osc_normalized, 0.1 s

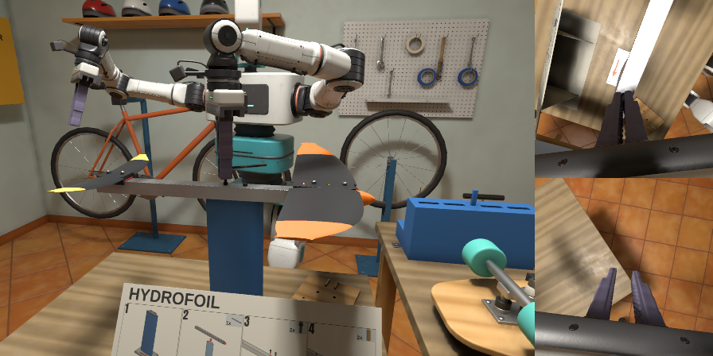R 458 -392 480, 33 -7 -94, -44 -90 -9, 24. L 555 190 415, 1 0 -100, -71 -71 -1, 5. Base. Camera 1113 538 588, -88 -40 -27, -41 91 1

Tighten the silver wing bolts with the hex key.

[0.000, 0.000, 0.000, 0.000, 0.000, 0.000, 0.62, -0.001, 0.000, 0.019, 0.002, -0.012, 0.035, 1.00, 0.000, 0.000, 0.000]
